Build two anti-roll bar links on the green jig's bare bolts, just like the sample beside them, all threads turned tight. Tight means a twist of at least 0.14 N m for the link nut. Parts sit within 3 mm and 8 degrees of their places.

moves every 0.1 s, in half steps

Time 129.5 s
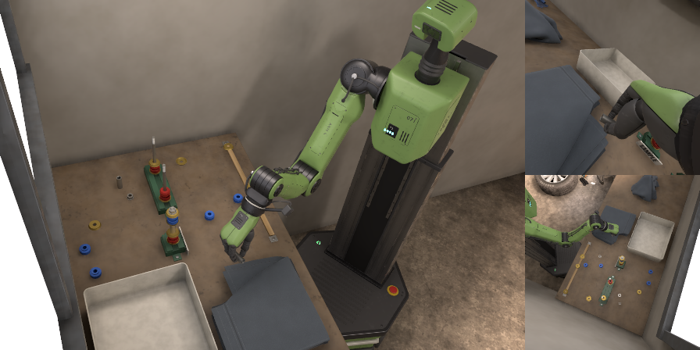C547 R522798454506600494429500429004t516533624i516558626m507545563r490543556e568793525

R497502500 B464499515
B478500508
B492500500
B500500489
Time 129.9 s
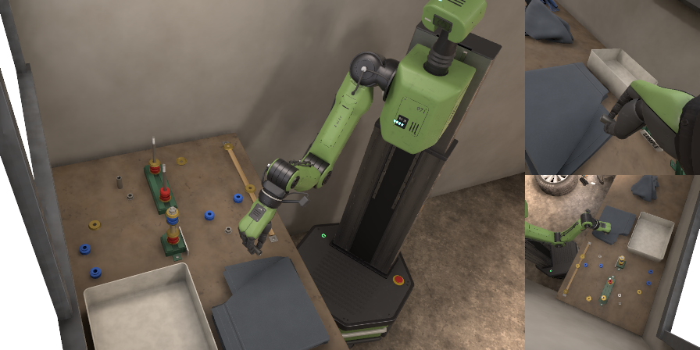C547 R531798460505600494431500428004t516533624i516558626m507545563r490543556e574793532

B501500476
Rt500513496 B500500461
R500496506500500500500 B500500449
B500500438
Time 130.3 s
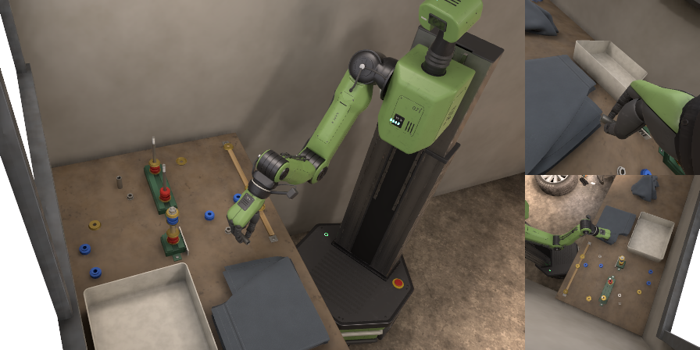C547 R521798472505600494424500435003t515533624i516558626m507545563r490543556e571793539

B500500430
B500500425
B500500422
B500500422
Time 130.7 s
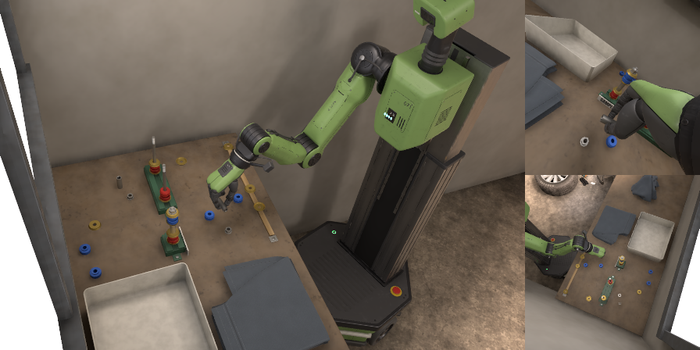C547 R505799500504600493412500452003t515533624i516558626m507545563r490543556e568793555

B500500424
B500500430
B500500439
B500500449
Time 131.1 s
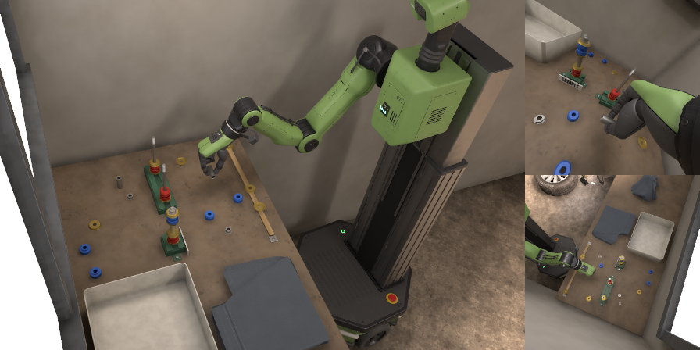C547 R496798531502600493404500471003t515533624i516558626m507545563r490543556e569793572

B500500462
Rt502512496 B500500476
R500500497 B500500490
hold
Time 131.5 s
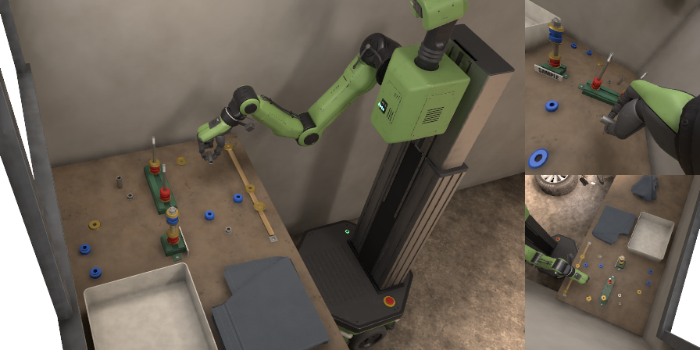C547 R494798543502600492402500479003t515533624i516558626m507545563r490543556e570793578

hold
hold
hold
R497522503500502500500
